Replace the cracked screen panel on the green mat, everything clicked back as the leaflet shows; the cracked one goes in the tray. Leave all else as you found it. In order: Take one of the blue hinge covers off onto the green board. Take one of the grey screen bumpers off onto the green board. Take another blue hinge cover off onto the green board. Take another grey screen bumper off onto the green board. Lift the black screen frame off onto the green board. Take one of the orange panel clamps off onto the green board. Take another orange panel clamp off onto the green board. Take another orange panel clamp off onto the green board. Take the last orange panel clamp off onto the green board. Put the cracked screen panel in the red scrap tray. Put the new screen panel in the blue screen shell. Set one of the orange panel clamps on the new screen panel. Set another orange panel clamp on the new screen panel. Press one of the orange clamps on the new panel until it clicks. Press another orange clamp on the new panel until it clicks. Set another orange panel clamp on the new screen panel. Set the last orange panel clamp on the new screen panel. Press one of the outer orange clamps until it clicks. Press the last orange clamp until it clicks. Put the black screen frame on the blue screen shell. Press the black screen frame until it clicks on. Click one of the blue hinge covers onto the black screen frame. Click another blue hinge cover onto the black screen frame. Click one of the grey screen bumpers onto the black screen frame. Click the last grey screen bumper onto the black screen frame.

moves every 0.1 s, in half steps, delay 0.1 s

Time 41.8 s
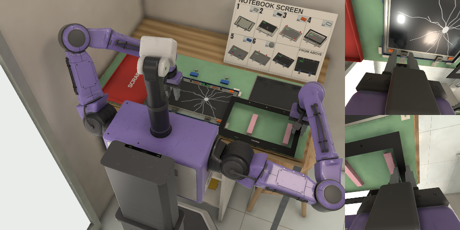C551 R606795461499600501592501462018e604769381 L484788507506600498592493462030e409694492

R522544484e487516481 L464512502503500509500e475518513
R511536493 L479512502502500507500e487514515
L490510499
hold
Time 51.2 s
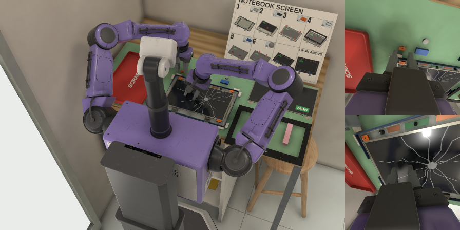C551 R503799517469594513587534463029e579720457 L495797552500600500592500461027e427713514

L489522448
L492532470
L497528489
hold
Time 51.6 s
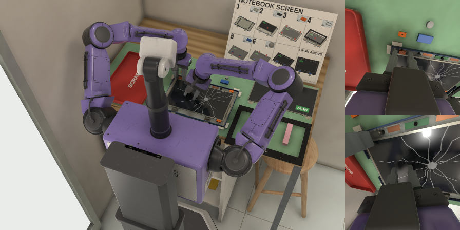C551 R503799517469594513587534463029e579720457 L493799544500600501592500461027e424710512

L499510502
hold
hold
hold
L499502502500500500473
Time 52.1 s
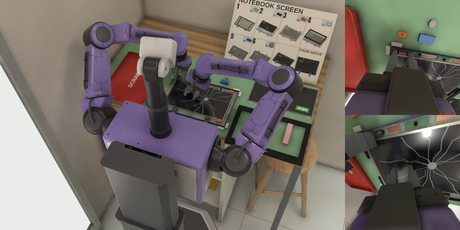C551 R503799517469594513587534463029e579720457 L493801544500600500592500461027e424710512

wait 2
L501502502
L501500502
L501494502
L501484504
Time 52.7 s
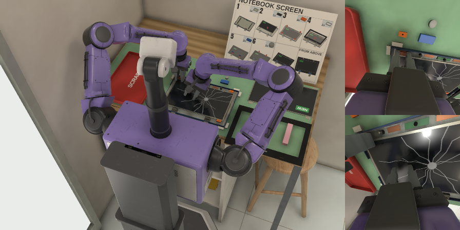C551 R503799517469594513587533463029e579720457 L493801544500600500592500461017e424710512

L505472512
L509468526e501502502
L518476551e517516512
L526488573e533532523
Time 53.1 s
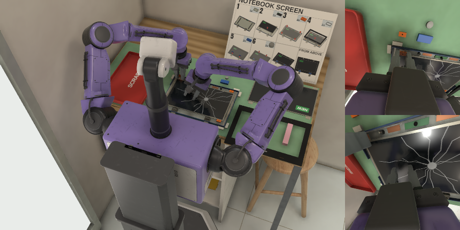C551 R503799517469594513587534463029e579720457 L493797545500600500592500461017e424709511

L531502585
L531514585
L525526570
L519534554
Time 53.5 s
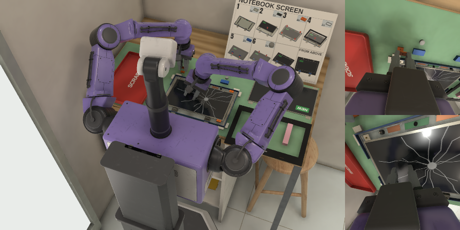C551 R503799517469594513587534463029e579720457 L497796557500600499592500461017e430715515

L513536533
L507532519
L503522509
hold
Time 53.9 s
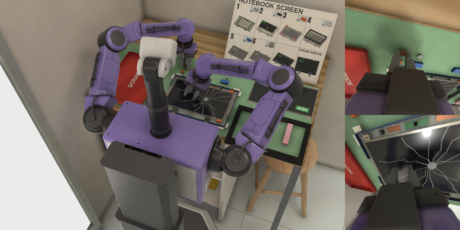C551 R503799517469594513587534463029e579720457 L500801563500600500592500461017e435720518

hold
L499504502
hold
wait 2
R500506500500500500497 L499502502500500500510
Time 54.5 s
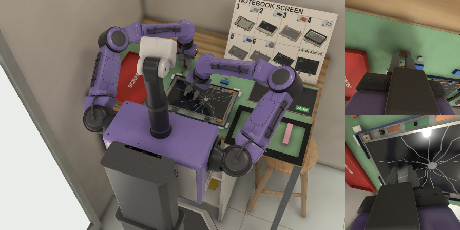C551 R503799517469594513587534463029e579720457 L500802564500600500592500461017e435720518

R503496497 L499500502
R513484485497500495500 L502486501498500499500
R524474470496500493500 L504468493497500497500
R543474448494500486500e521472460 L512454466496500493500
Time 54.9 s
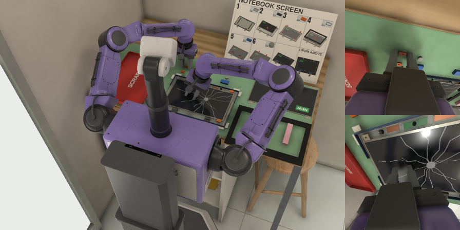C551 R504798517470595512587532463026e579719457 L500801564500600500592500461027e435720518

R557482430493500483500e528472450 L524450434496500486500e469466484
R567494418491500481500e530474444 L538462403493500483500e465464483
R572498413490500478500e529474440 L546478382491500481500e468466482
R572500413490500478500e527474439 L550492371489500480500e474470482
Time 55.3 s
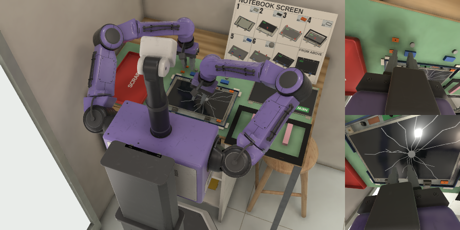C551 R512795506479597509590523462026e583715449 L504794554507600497592492461027e431716515

R572500415490500478500e525478439 L552498365490500478500e481472482
R566500420490500478500e522480442 L552500363490500478500e484476483
R560502426491500481500 L552500365490500478500e490478484
R553506435491500483500 L547500374491500481500e496482486
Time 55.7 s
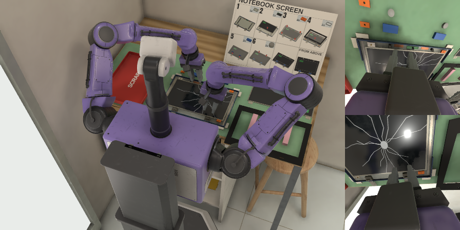C551 R523795493490599504592511461026e587711439 L512794533518598493590480462027e428711512

R545512447492500485500 L543502386491500483500
R533522460493500488500 L538510403492500485500
R522528475495500490500 L530520421493500488500
R510528486 L520528448495500490500
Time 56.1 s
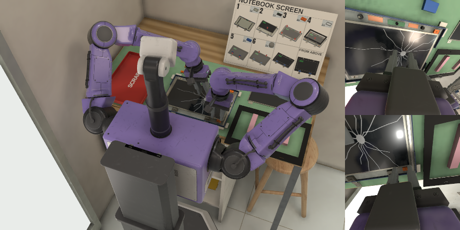C551 R530797485498600501592503461026e589710433 L519794515527596489588470463027e428708510

R506524495 L511532470496500493500
L504532487
R500508500 L502528494
L501520498
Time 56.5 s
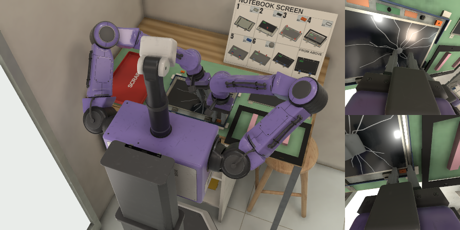C551 R531801484500600500592500461026e589710434 L521799510531594487587466464027e430708510

hold
R500504500500500500500
hold
hold
hold
